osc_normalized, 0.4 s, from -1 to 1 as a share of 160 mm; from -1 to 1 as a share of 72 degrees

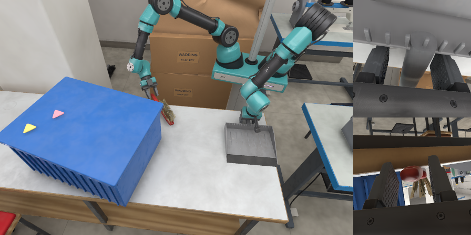R 458 -549 773, 53 53 -66, -71 71 0, 42. L 502 24 791, -25 -6 -97, 20 -98 0, 56. Camera 1353 -130 1668, -64 -19 -75, -30 96 1

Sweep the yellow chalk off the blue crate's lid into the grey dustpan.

[-0.005, -0.002, -0.004, 0.164, -0.162, -0.002, 0.12, 0.000, 0.000, 0.000, 0.000, 0.000, 0.000, -0.19]
